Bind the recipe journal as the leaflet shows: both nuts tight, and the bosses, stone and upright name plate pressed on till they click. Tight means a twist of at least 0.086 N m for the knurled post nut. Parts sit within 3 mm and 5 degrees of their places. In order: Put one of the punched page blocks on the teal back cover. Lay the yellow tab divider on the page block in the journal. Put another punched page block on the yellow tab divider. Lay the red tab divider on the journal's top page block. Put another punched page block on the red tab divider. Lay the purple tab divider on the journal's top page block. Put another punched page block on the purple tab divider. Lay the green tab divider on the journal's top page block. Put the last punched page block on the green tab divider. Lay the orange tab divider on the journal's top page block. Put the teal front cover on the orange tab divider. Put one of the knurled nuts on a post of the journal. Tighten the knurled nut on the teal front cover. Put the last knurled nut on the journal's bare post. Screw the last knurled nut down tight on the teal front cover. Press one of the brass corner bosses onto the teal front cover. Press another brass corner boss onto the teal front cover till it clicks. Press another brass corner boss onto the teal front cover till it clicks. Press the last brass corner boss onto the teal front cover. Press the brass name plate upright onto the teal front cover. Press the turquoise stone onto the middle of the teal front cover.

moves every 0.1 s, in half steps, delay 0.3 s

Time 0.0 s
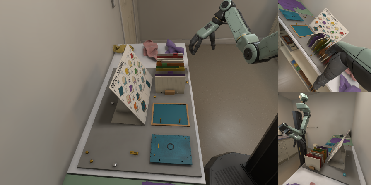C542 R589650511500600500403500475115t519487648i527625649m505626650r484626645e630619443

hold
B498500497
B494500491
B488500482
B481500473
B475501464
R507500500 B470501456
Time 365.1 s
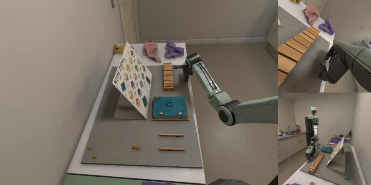C542 R563697500501600503516497599013t522533629i523579631m508552589r487548580e592664391

hold
Rt500502500i500498500
Rt500505500i500495500
hold
Ri501495500
Ri501495500
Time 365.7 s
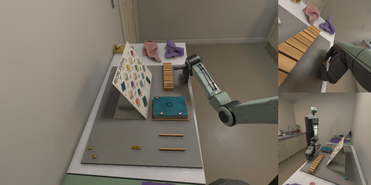C542 R563698500501600503516497599013t522533629i523579631m508552589r487548580e592664390

Rt500501500i501495500
Rt500502500i500495500
Rt500503500i500495500
Rt500504500i500495500
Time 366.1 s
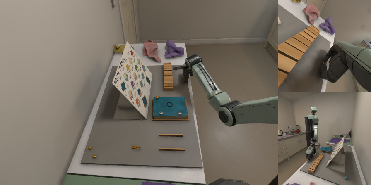C542 R563698500501600503516497599005t522538629i524573631m508552589r487548580e592664390

Rt500504500i501495500
Rt500501499i500498499r500500499
Rt500501498m500500497r500500497
Rm500500496r500500496
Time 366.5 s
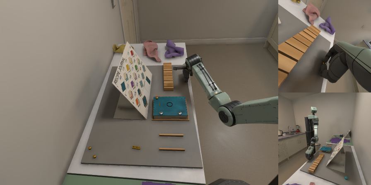C542 R563698500501600503516497599001t522540629i524568631m508552589r487548580e592664390

Rt501503499i501497499
Rm500500497r500501497
hold
R498502499
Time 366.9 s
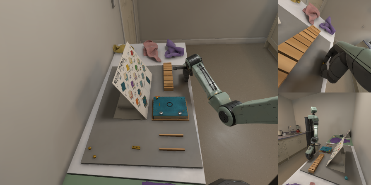C542 R563698500501600503516497599000t522540628i525567631m508552587r487548577e592664390

R498500499t500503499i500497498m500501498r500500499
R500492500
R500482497
R499474492
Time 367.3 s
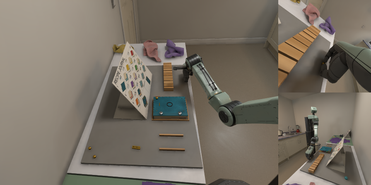C542 R563698500501600503516497599000t522540629i525567631m508552584r487549574e592664390

R495474481500498500500
R489478456500496500500
R484482432500494500500
R482486415498492499500
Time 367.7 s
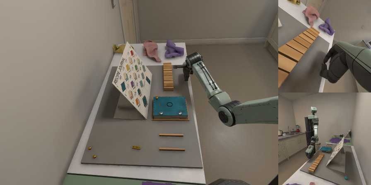C542 R563694499501600503516497599001t522540629i525567631m508553582r487549574e592664390

R478488407497492500500
R476488406497492500500
R478488407498490499500
R479486406498490499500
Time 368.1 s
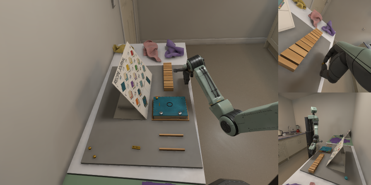C542 R559690483500600504511496599001t522540629i525567631m508553582r487549574e592670382

R479486406497492500500
R477486412497492500500
R480488421498492499500
R485496441498494499500
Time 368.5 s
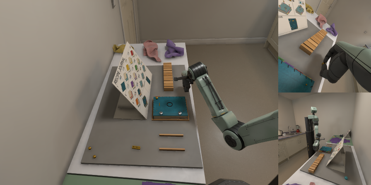C542 R554687463500600504504496600001t522540629i525567631m508553582r487549574e594677368

R491502460
R495504481497498500500
hold
R500500500
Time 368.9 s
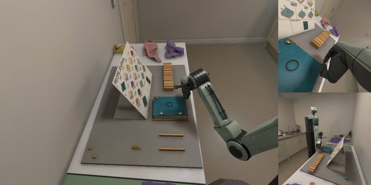C542 R551685447500600505499495600001t522540629i525567631m508553582r487549574e595680359

hold
R500500500
R492506501
R485512503
R486514502
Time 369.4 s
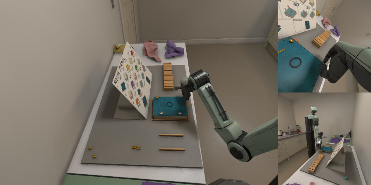C542 R550686446500600504498496600001t522540629i525567631m508553582r487549574e596681358

R493512502
R499510502
R500508500
hold
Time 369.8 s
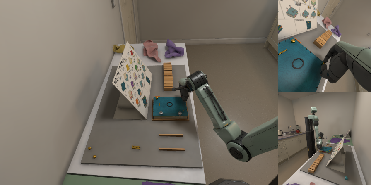C542 R548688446500600503498497600001t522540629i525567631m508553582r487549574e595681358

hold
R501510498t501509496i501493496
R501514498t503516492i503486492r500501499
R501520498t504524487i505479486m500500498r500501497
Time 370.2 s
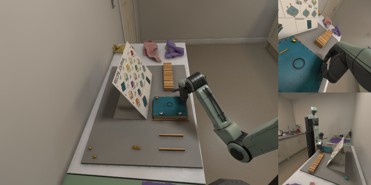C542 R548689446500600504498496600001t522540629i525567631m508553582r487549574e595681357

R500524500i505478486m500500496
Rr500501497
Rm500500497r500501497
Rm500501497
